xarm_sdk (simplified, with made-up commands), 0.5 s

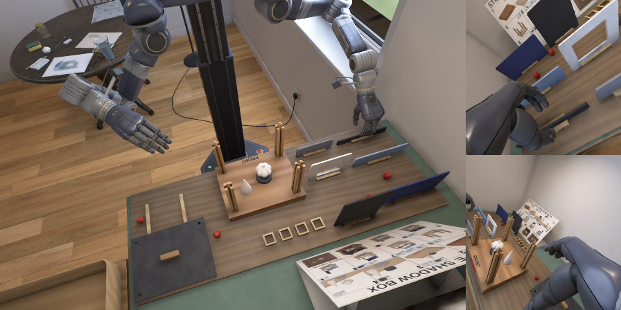R 410 -274 1157, 13 39 -91, 78 53 34, 96, tips 15 -12 123, 21 106 124, 4 106 125, -13 107 122, -28 104 102. L 433 421 932, -1 0 -100, -100 1 1, 39, tips 15 -20 124, 24 -74 125, 6 -74 126, -10 -40 66, -22 -39 60. Base. Camera 953 -127 1708, -59 7 -80, 27 95 -12
right.set_servo_cartesian([410.4, -273.7, 1156.6, 159.8, -13.3, 129.3])
right.set_gripper_position(850)
right.move_thumb(15.0, -12.0, 123.1)
right.move_index(21.1, 105.6, 124.2)
right.move_middle(4.0, 106.3, 125.3)
right.move_ring(-12.5, 106.7, 121.6)
right.move_little(-28.1, 104.4, 102.2)
left.set_servo_cartesian([432.8, 421.4, 931.9, 179.7, -0.2, -90.5])
left.set_gripper_position(343)
left.move_thumb(15.0, -20.0, 124.0)
left.move_index(24.3, -73.6, 125.0)
left.move_middle(5.9, -73.8, 125.5)
left.move_ring(-10.3, -40.1, 66.0)
left.move_little(-21.8, -38.7, 59.9)
base.move(0.0, 0.0, 0.0)

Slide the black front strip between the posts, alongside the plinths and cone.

right.set_servo_cartesian([410.2, -273.9, 1156.8, 159.8, -13.3, 129.3])
left.set_servo_cartesian([433.3, 422.5, 910.8, 179.9, 0.0, -90.5])
left.set_gripper_position(345)
left.move_thumb(15.1, -19.3, 124.0)
left.move_index(24.3, -74.1, 125.4)
left.move_middle(5.9, -73.9, 125.5)
left.move_ring(-10.3, -40.1, 65.9)
left.move_little(-21.3, -39.2, 59.6)
base.move(-0.2, -0.2, 0.0)
